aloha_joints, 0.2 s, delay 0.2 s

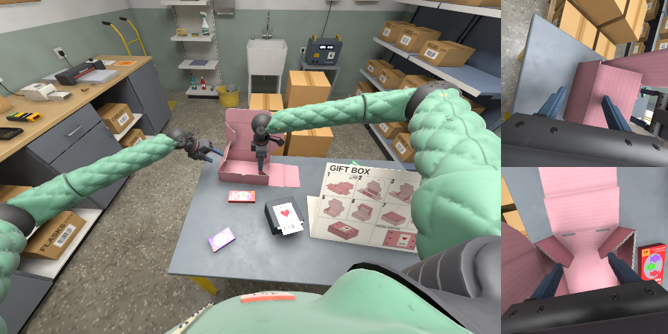R joints 88 48 -107 113 -100 73 -9, 694 -200 82, 1 -1 -100, -97 25 -1, 83. L joints 60 40 -74 104 80 -53 47, 764 9 89, 14 -63 -76, -21 -77 60, 66. Torso joints 715. Base. Head -13 47. Camera 138 -17 674, 66 -16 -74, -23 -97 0
[1.051, 0.692, -1.298, 1.817, 1.401, -0.922, 0.826, 0.60, 1.541, 0.836, -1.872, 1.966, -1.737, 1.283, -0.158, 0.76, 0.715, 0.000, 0.000, 0.000, -0.233, 0.821]

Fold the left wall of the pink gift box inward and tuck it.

[1.119, 0.639, -1.405, 1.859, 1.032, -1.045, 1.053, 0.52, 1.530, 0.836, -1.875, 1.960, -1.737, 1.271, -0.167, 0.76, 0.715, 0.000, 0.000, 0.000, -0.233, 0.821]
